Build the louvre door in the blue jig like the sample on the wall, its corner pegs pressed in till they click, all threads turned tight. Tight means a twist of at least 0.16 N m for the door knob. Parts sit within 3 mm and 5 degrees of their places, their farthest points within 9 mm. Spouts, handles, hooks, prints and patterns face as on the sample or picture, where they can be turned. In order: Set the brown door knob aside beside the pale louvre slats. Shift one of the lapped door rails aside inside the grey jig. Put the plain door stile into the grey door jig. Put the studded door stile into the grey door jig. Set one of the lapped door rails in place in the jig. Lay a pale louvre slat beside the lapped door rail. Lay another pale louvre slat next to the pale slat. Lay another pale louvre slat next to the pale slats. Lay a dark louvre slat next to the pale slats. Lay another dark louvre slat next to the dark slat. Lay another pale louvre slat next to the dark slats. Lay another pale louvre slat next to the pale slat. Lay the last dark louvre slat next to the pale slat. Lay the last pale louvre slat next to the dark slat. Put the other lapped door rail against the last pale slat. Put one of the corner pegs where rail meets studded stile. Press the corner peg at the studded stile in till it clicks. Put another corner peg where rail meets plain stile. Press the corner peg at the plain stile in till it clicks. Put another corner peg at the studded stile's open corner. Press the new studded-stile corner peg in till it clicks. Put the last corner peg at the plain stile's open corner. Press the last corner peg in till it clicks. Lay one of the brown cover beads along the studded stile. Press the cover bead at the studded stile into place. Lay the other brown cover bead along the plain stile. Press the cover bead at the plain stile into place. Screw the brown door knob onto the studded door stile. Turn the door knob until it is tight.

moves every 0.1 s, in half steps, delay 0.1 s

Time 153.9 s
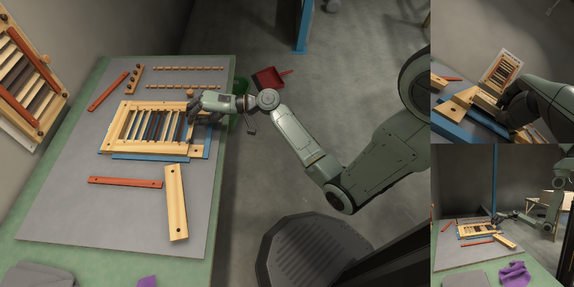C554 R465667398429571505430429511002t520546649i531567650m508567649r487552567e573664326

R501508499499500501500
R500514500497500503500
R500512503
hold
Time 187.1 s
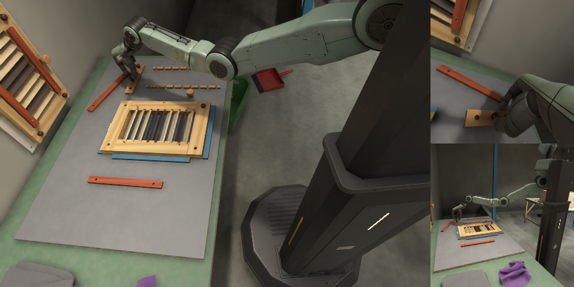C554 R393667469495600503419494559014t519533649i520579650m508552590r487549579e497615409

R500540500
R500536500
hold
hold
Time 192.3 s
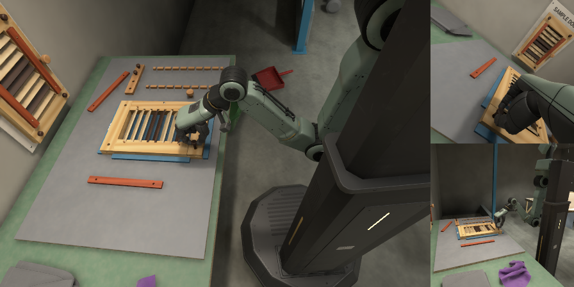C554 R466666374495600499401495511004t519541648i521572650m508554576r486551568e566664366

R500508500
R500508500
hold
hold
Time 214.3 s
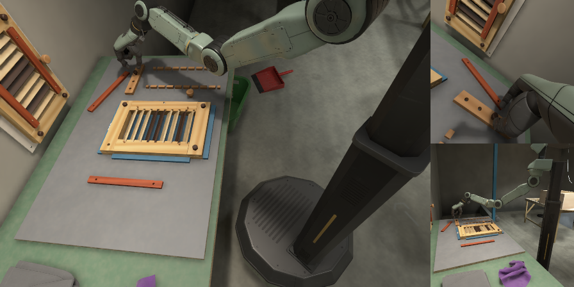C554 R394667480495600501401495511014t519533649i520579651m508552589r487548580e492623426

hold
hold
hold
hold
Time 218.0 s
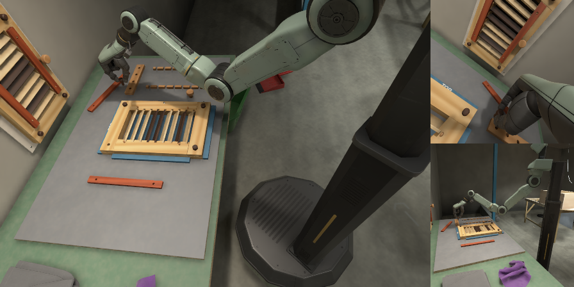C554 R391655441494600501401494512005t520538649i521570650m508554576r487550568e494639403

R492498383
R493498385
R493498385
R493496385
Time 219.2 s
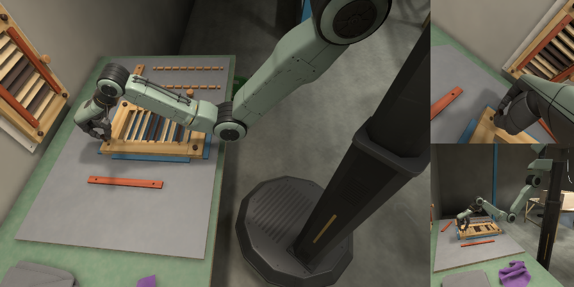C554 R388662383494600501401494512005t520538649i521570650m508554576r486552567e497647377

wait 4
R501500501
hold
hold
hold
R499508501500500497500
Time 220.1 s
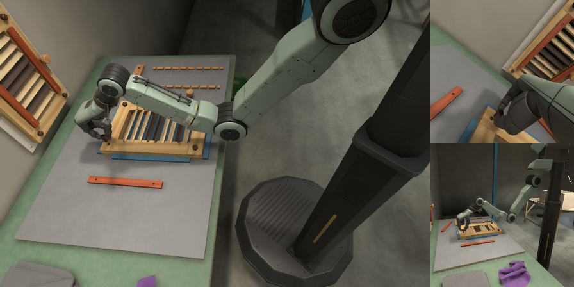C554 R388662383494600501401494512005t520538649i521570650m508554576r486552567e497647377

R496516501499500493500
R496518501
R499514501
R501512501
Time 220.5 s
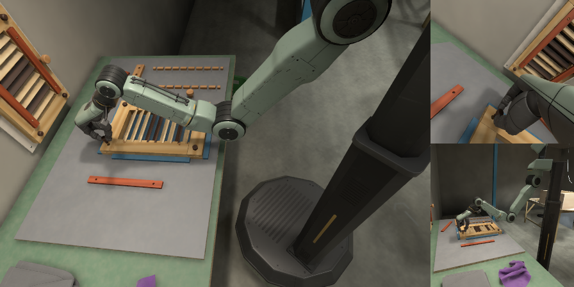C554 R388665383498600500401498512005t520538649i521570650m508554576r486552567e496647378

R501508499
R501508499
R500508500
hold
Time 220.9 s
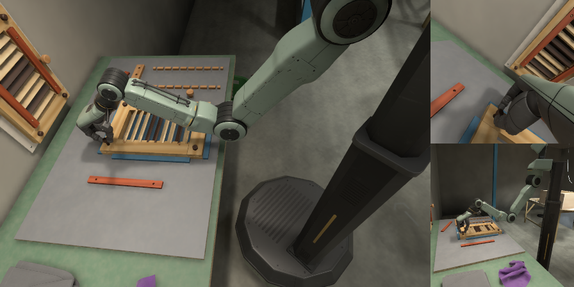C554 R388667383497600500401497512005t520538649i521570650m508554576r486552567e497647377

hold
hold
Rt501506499i501494499
Rt499500500i500499500
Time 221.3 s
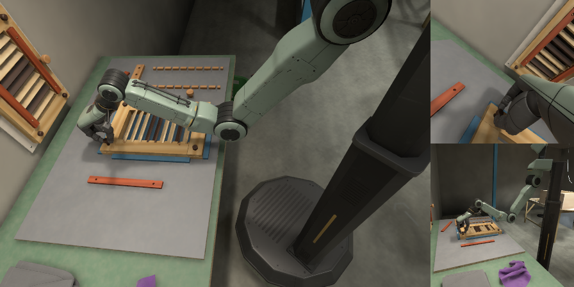C554 R388667383497600500401497512005t520538649i521570650m508554576r486552567e497647377

Rt500499500i500501500
hold
Rt500499500
Ri500501500
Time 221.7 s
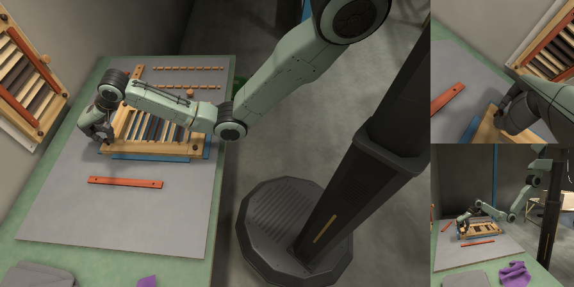C554 R388667383497600500401497512007t519536649i521572650m508554576r486552567e497647377

Rt500495500i499505500m500500501r500500501
Rt501494499i499508499m500498504r500498505
Rt500496500i499506500m500499509r500499506
Rt501500500m500500506r500499506
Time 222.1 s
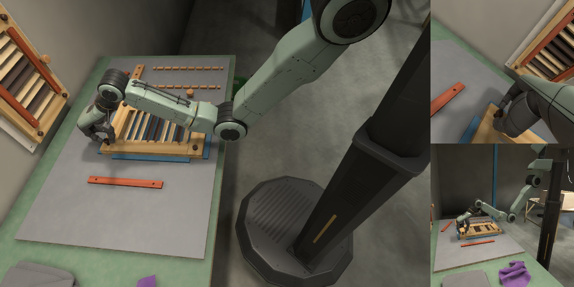C554 R388667383497600500401497512015t520531648i521579650m509552580r486551572e497647377

R503490500t500502500m500500504r501499506
R507472499m499500503r501498505
R517468498500500497500r500498504
R531482496500500494500m500500503
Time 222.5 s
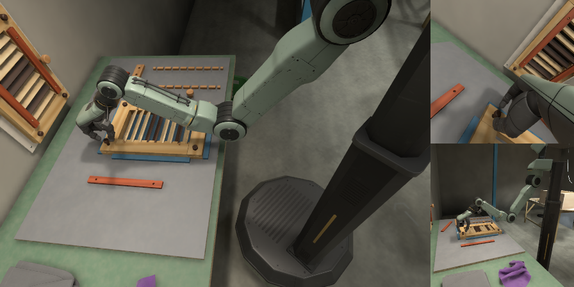C554 R390663383498600500401498512014t520533648i520580650m508552586r487549578e497647377

R531496496m500500503r500500502
R514502498500498497500
R503500500m500501502
hold
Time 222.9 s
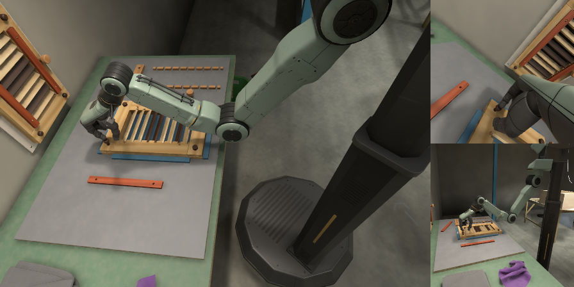C554 R394662382500600500401500511014t520533648i520579650m508552588r487549580e498648377

hold
R500504500
R503508500
R506512500500502500500
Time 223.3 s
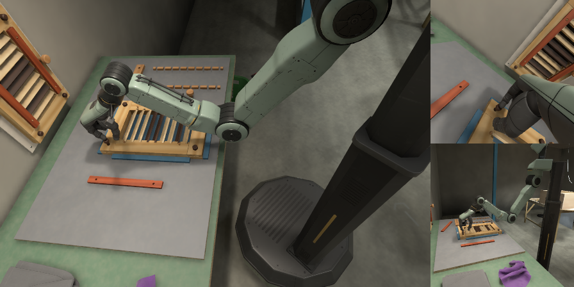C554 R394663382500600500401500511014t520533648i520579650m508553589r487549580e499648377

R506516500
R504522499
R501528499
R501532499i500500499
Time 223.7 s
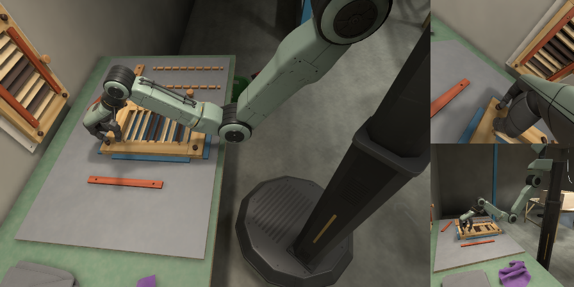C554 R394666382499600500401499512014t520533648i520579650m508553589r487549580e501649377

R503538500
R504536502
R508538500
R511542501
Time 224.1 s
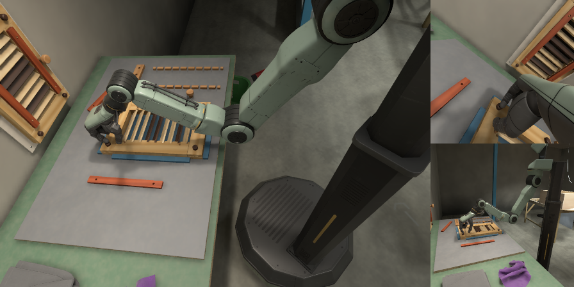C554 R394668382497600500401497512014t520533648i521578649m508553589r487549580e502650377

R511546501i499501501
R508546500i499502502
hold
Ri499503503
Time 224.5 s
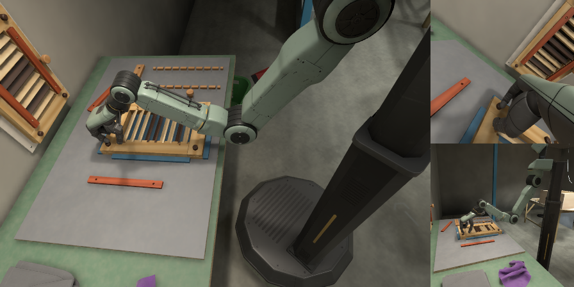C554 R395668382495600500401495512013t520533648i521578649m508553589r487549580e504651377

hold
R506544500
R501528501i499504502
R496506501i499505501
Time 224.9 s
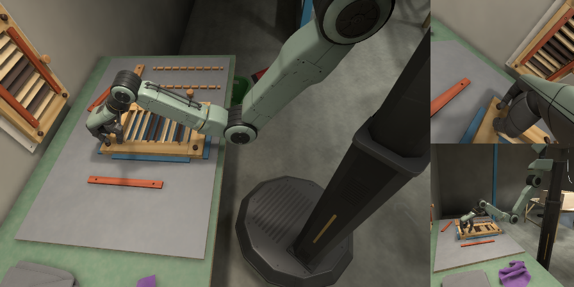C554 R395667382496600500401496512013t520533648i520577650m508553589r487549580e503651377

R493486501i499505501
R494470503
R499470501i500501500
Ri500498499
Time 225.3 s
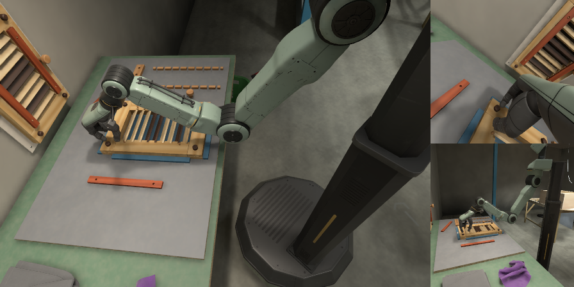C554 R394663382500600500401500512015t520533648i520582651m508553589r487549580e499648377

hold
hold
hold
hold
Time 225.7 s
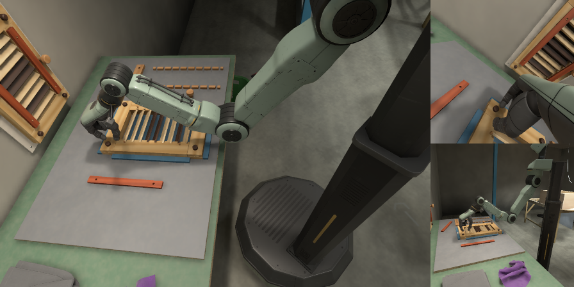C554 R394663382500600500401500512014t520533648i520579650m508553589r487549580e499648377

Rt500499501i500502501
Rt499489502i499513502
Rt499473503i499528502
Rt500465500i499538498
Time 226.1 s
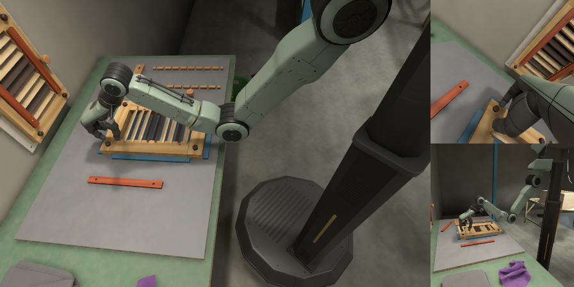C554 R394663382500600500401500512032t519522651i519593653m508553589r487549580e499648377

Rt501466497i501531496
Rt501478496i501518496
hold
hold
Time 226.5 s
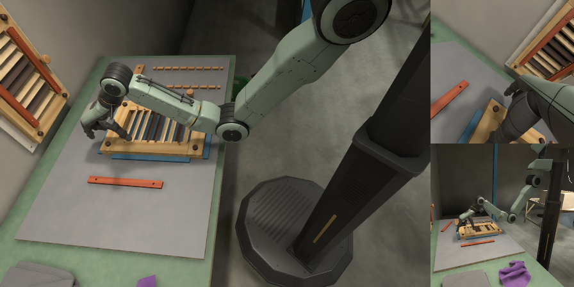C554 R394663382500600500401500512082t520488648i520625649m508553589r487549580e499648377

hold
R495490515499502501500t500503501i500497501
R487482533496504501500t500507501i500494501
R477484558496506501500t500510501i500491501
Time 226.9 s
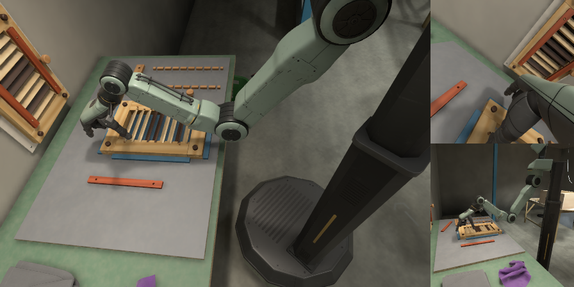C554 R392661386500600499401500513078t520490648i520622649m508553589r487549580e497647379

R470492578494510503500t499511500i499490500
R467498589493512504500t499510500i499490500
R465502593493512504500t500510500i500490500
R465502593494512505500t500510500i500490500
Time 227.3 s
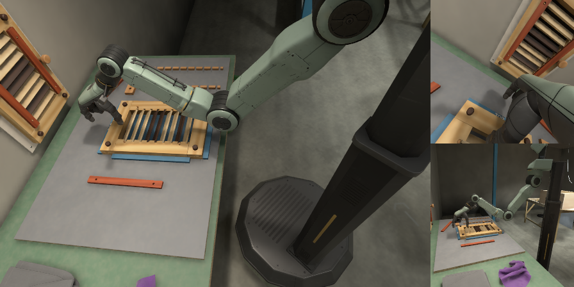C554 R385660404498600494402499521058t519504649i519608650m508553589r487549580e492642388

R464502594494514505500t500510495i500489493
R464502594494514505500t501511488i501489488
R464502594494512505500t502510484i502490483
R465504596496512504500t501506487i502491487
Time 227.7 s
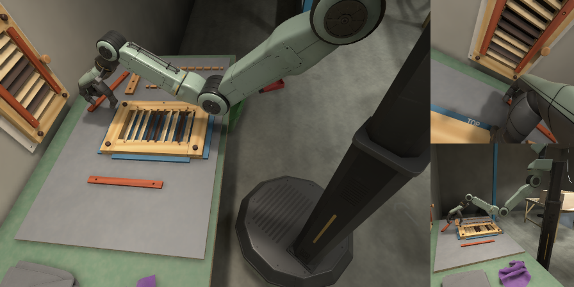C554 R377661425494599489405498530036t521518638i521593638m508553589r487549580e486635398

R464502594494514505500t501506491i502491493
R464504594494514505500t501508495i501496498
R465508590494512505500t501505497i501497499
R472518579496512504500i500497500
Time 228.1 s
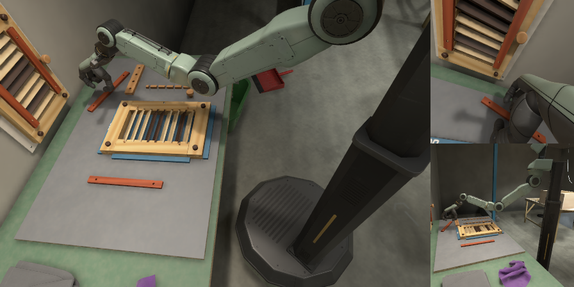C554 R369662445491598484408498539024t522526629i523585630m508553589r487549580e480623409

R475528565498510504500i500497500
R482534546498506504500t500502500
R490536525500504503500t500501500
R495528507t500503500i500497499m500500499r500500498
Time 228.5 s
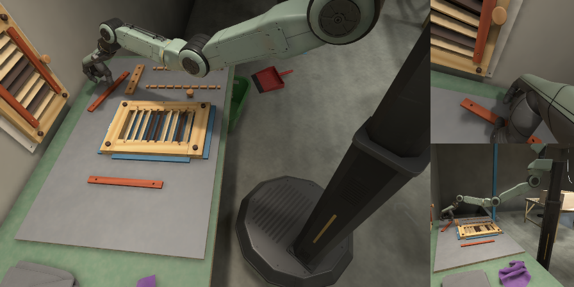C554 R365669456488598482410497544021t522528629i523582630m508553589r487549580e476613415

R499514499t500501500i500499500m500499500r500499500
Ri500499500
Rt500502500i500501500m500500501r500500501
R500500500i500501500
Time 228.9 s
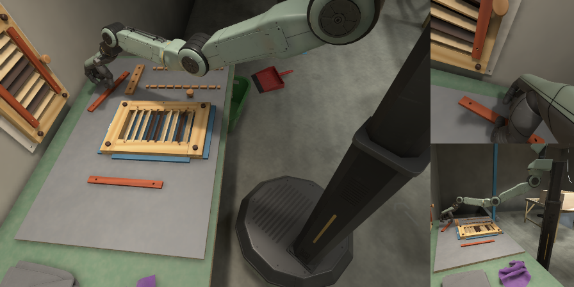C554 R365670456488598483410497544018t522530629i523581630m508552590r487548580e476614415

hold
R500506500
R500526500
R500546500
R500554500
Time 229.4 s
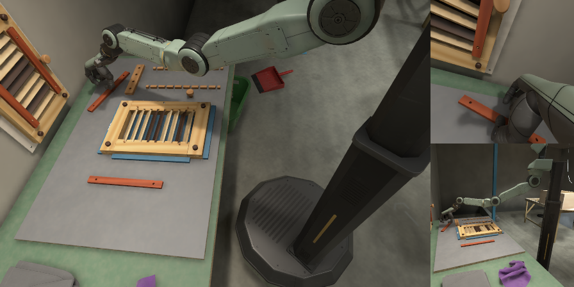C554 R365674456488598483410497544018t522531629i523582630m508553590r487549580e476613415

R500544500
R501524499
hold
R500500500
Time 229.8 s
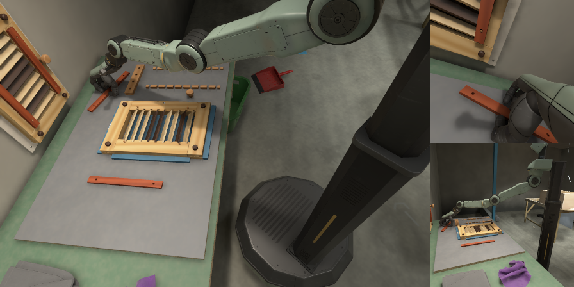C554 R365682455488598483410497544017t522531628i523582630m508553590r487549580e475611416

hold
hold
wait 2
Rt500503500i500496500
Rt500505500
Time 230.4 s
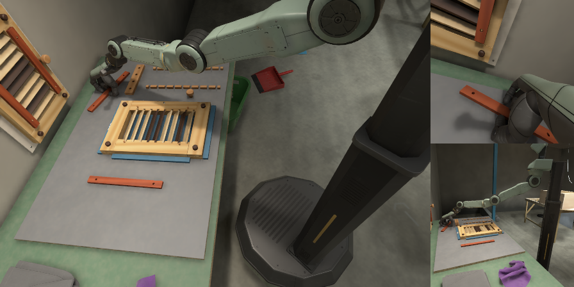C554 R365682456488598483410497544017t522531629i523582630m508553590r487549580e475611416

Ri501495500
Ri501495500
Ri501495500
Rt500498500i499500500
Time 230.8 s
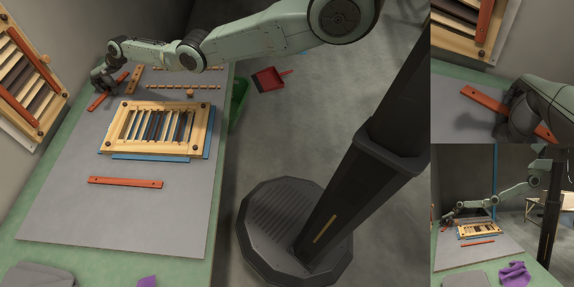C554 R365682456488598483410497544010t522535629i524576631m508553590r487549580e475611416

Rt500500499i500499499m500500499r500500499
Rt500504498i500496498m500499496r500500496
Rt500506498i501494497
Rm500500496r500500496
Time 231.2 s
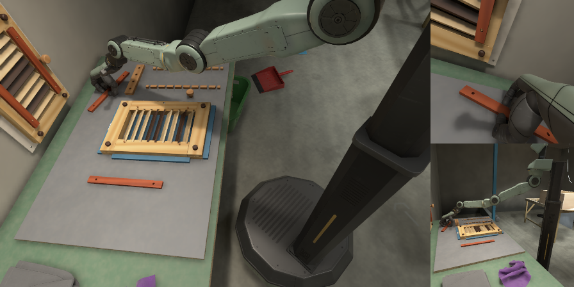C554 R365682456488598483410497544008t522536628i524574630m508552587r487549577e475611416

R500484500t500506498i501493498m500500496r500500497
R500460500t501506498m500500496r500500497
R506448497500502500500m500500496r500500497
R515452492500508500500t501507498i501493497m500500496r500501497
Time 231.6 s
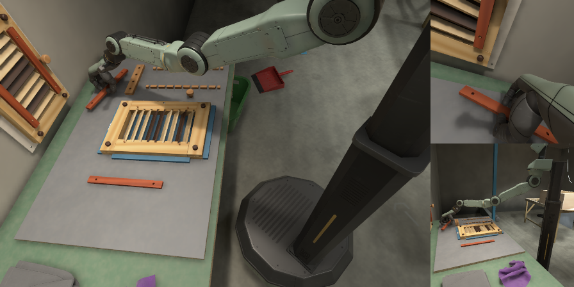C554 R365675455487598483411496545008t522536628i524574631m508552582r487549573e477615414

R522460488499512499500m500500496r500501497
R523462487499512499500
R526466487500514500500m500501497r500501497
R536478481500520500500
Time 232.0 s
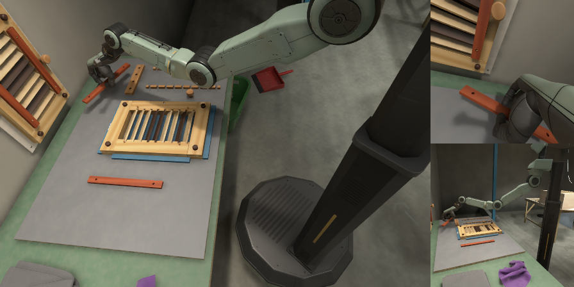C554 R370667453486598485416496554008t522536629i524574630m508552578r487550570e482625410

R550490474499526499500
R554494470499530499500m500501499r500501499
R558494469500532500500
R570498464499538499500
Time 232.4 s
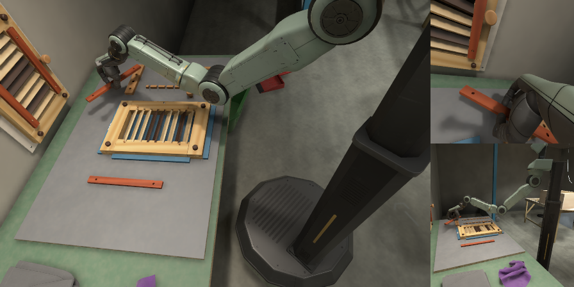C554 R382664447482598488430496571009t522536629i524574630m508554576r487551568e491638401

R582500456499546499500
R590498451500552497500
R596498446500554497500
R601500445500556497500
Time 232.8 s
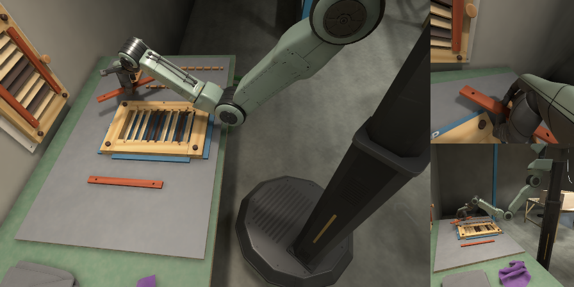C554 R401664437478597495461496592009t522536629i524574630m508554576r487551568e502649389

R602502446499558496500
R598508447499556496500
R590518451500552497500
R566532465500538497500
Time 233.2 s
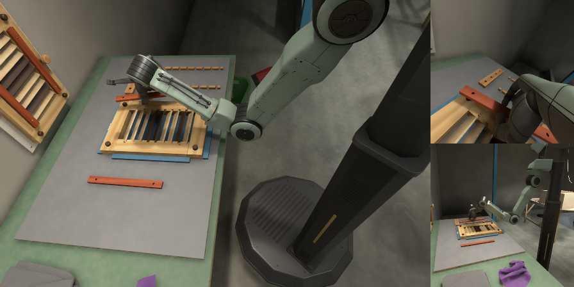C554 R423665426478597504501496600009t522536629i524574630m508554576r487551568e512655380

R536540481499520496500
R515530492497508497500
hold
hold
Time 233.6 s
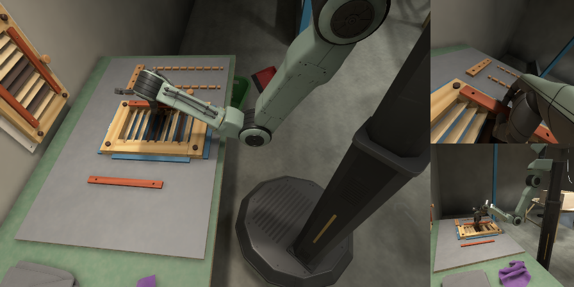C554 R428671423479598506511497599009t522536629i524574630m508554576r487551568e516657378

R500500500500500497500
hold
hold
R500502500
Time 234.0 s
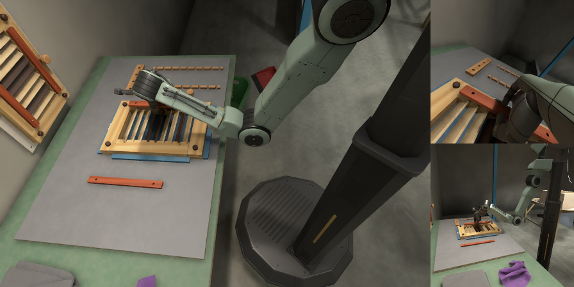C554 R428671423480598506511496599009t522536629i524574630m508554576r487551568e515657378

R500506500499500499500
R499508501
R499508501
R500508500
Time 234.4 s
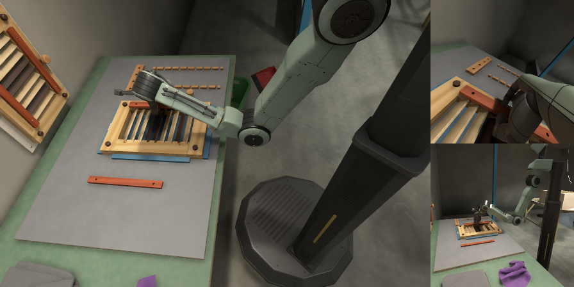C554 R428672423481598505511497599009t522536629i524574630m508554576r487551568e515657378

R501506499
R500506500
R500508500
hold
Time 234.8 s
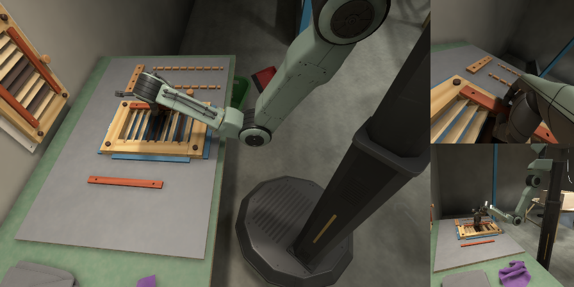C554 R428674423481598505511497599009t522536629i524574630m508554576r487551568e516657378

R500502500
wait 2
Rt501504498i501496498
Rt500501500i500499500
Rt500499500i500501500
hold
Rt500499500i500501500
Rt500498500i500501500
Rt500495500i499505499
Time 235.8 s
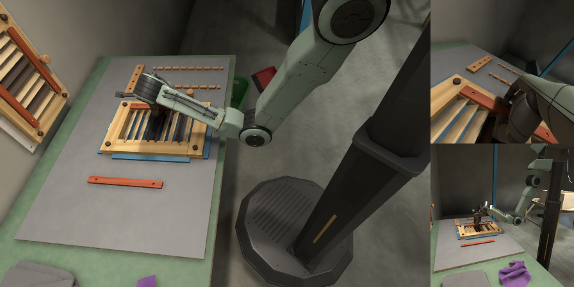C554 R428674423481598505511497599012t522534629i524576631m508554576r487551568e516657378

Rt500494500i499507499m500499506r500498505
Rt500497500i499505500m500499507r500497508
Rm500500507r500497508
R500494494t500501499m500500507r500499507
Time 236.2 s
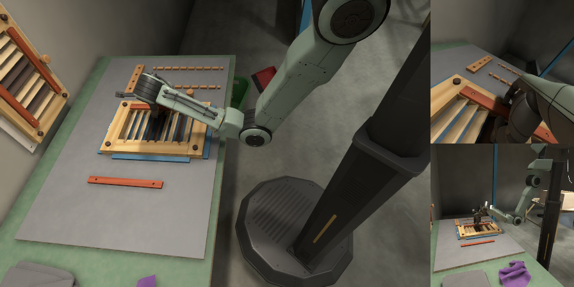C554 R428674423481598505511497599019t522529629i523582631m508553582r487548575e516657378

R498484486t500501500m500500506
R498484477t500501500m500499505
R499498469r500500501
R497508470
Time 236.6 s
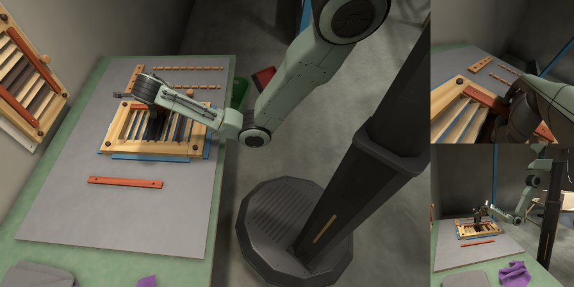C554 R427672419481598505511497599018t522530629i523582631m508552589r487548579e516657377

R499512484
R502512496
R503514497
R504516496
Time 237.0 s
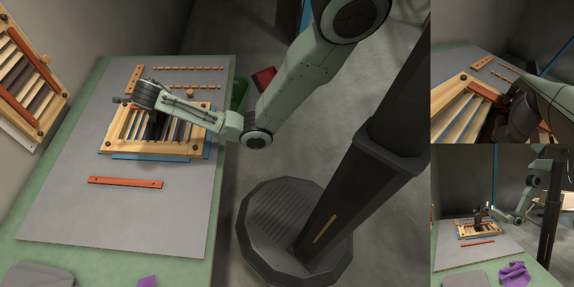C554 R427673417480598506511496599017t522530629i523581629m508552589r487548579e516657376

hold
hold
Ri500501503
Ri499502503
R501502499i499502504
